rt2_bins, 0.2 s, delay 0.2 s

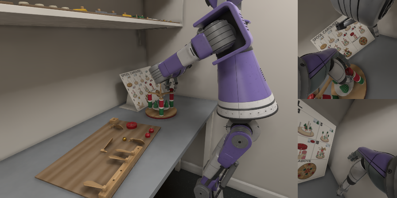R 490 -400 172, 27 -32 -91, 59 -69 42, 96, tips 15 -12 123, 21 106 124, 4 106 125, -13 107 122. L 384 -166 159, 2 -3 -100, -100 9 -2, 31, tips 15 -24 125, 24 -70 126, 6 -70 125, -10 -40 66. Base. Camera -135 899 501, 53 -78 -33, -84 -54 -4

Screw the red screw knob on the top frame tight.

0 128 128 128 128 128 128 0 128 128 128 128 128 128 128 128 128 128 128 128 128 128 128 128 128 113 200 128 127 128 128 130 128 128 129 128 128 128 128 128 128 128
